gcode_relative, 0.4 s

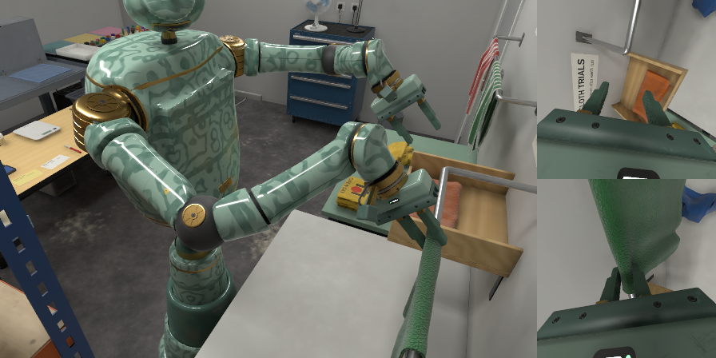R 664 -151 1373, 71 0 -70, -70 -1 -71, 21. L 593 153 1422, 71 1 -70, -70 0 -71, 60. Base. Camera 612 -698 1831, -36 73 -58, 90 44 1

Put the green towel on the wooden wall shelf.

T1 G91 G1 X0.9 Y29.6 Z-0.2 A0.0 B0.0 C0.0 S19.2
T2 G91 G1 X0.3 Y1.3 Z0.8
